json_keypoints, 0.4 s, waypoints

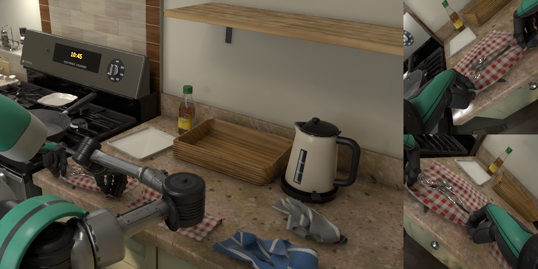R 475 61 928, 2 6 -100, 98 17 3, 0, tips 16 48 120, 21 58 125, 4 55 124, -12 53 122, -28 54 109. L 456 261 929, 2 -7 -100, -100 8 -3, 0, tips 17 -47 121, 24 -57 126, 4 -54 123, -12 -51 122, -28 -53 109. Base. Camera -308 -752 1638, 77 48 -42, 54 -84 4
{"right": {"points": [472.8, 54.3, 1048.3, 465.4, 59.6, 928.2, 485.1, 63.0, 928.8], "thumb": [16.3, 48.1, 120.3], "index": [21.1, 58.4, 125.3], "middle": [4.5, 55.0, 124.1], "ring": [-12.5, 52.6, 121.7], "little": [-28.1, 54.2, 109.2]}, "left": {"points": [453.5, 269.6, 1048.3, 446.5, 261.6, 928.3, 466.4, 260.0, 928.9], "thumb": [17.2, -46.9, 121.1], "index": [23.6, -57.3, 125.7], "middle": [4.4, -53.5, 123.4], "ring": [-12.4, -50.7, 121.8], "little": [-27.6, -53.4, 109.4]}, "base": [0.0, 0.0, 0.000]}

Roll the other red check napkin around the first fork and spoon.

{"right": {"points": [474.7, 55.0, 1050.5, 466.4, 59.9, 930.5, 486.1, 63.3, 930.9], "thumb": [18.2, 66.9, 110.4], "index": [19.9, 41.4, 118.3], "middle": [4.0, 49.5, 122.0], "ring": [-12.5, 53.1, 121.7], "little": [-28.0, 54.1, 109.2]}, "left": {"points": [455.9, 268.9, 1052.4, 447.3, 261.6, 932.5, 467.6, 259.9, 932.8], "thumb": [18.9, -68.0, 110.2], "index": [19.9, -38.2, 118.0], "middle": [4.3, -48.5, 121.4], "ring": [-12.4, -50.5, 121.7], "little": [-27.6, -52.3, 109.4]}}
